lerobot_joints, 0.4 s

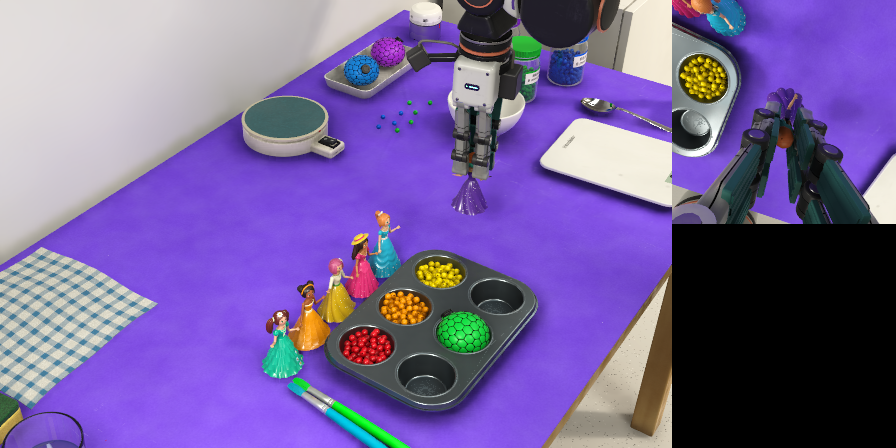R joints -1 25 138 0 89 -12, 563 5 142, 1 -1 -100, 21 -98 1, 14. Torso joints 47. Camera 72 980 840, 48 -64 -60, -81 -59 -1
{"j1.pos": -0.7, "j2.pos": 24.7, "j3.pos": 138.5, "j4.pos": -0.3, "j5.pos": 89.5, "j6.pos": -11.6, "grip.pos": 12, "t1.pos": 47.0}

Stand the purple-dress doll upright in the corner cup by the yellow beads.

{"j1.pos": -9.4, "j2.pos": 18.7, "j3.pos": 141.9, "j4.pos": -0.1, "j5.pos": 89.7, "j6.pos": -2.9, "grip.pos": 7, "t1.pos": 47.0}
